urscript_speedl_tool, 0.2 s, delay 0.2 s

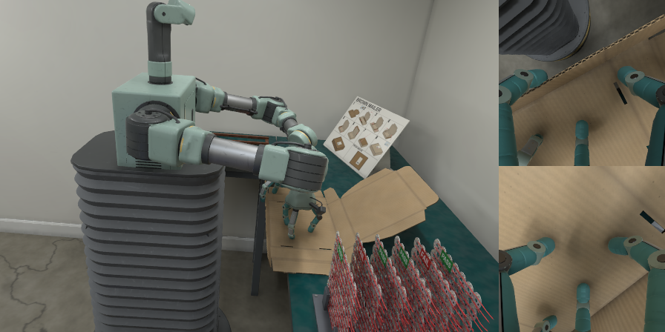R 196 645 985, 1 100 1, -100 1 -5, 71, tips 0 -43 145, 37 21 145, -39 25 146. L 133 621 1134, -28 96 5, 4 -4 100, 88, tips 0 53 147, 43 -27 147, -46 -26 146. Base. Camera 661, 3 41 91, 100 -7 0

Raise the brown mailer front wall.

speedl(in_tool([0.000, 0.000, 0.000, 0.00, 0.00, 0.00]), a=5) # right
rq_move(124) # right
set_thumb([0.000, 0.000, 0.000]) # right
set_index([0.006, 0.006, 0.003]) # right
set_middle([-0.001, -0.007, 0.000]) # right
speedl(in_tool([-0.005, -0.002, 0.034, -0.01, 0.03, 0.00]), a=5) # left
rq_move(94) # left
set_thumb([0.000, 0.000, 0.000]) # left
set_index([0.005, 0.005, -0.002]) # left
set_middle([0.000, 0.000, 0.000]) # left
set_base([0.000, 0.000, 0.00])
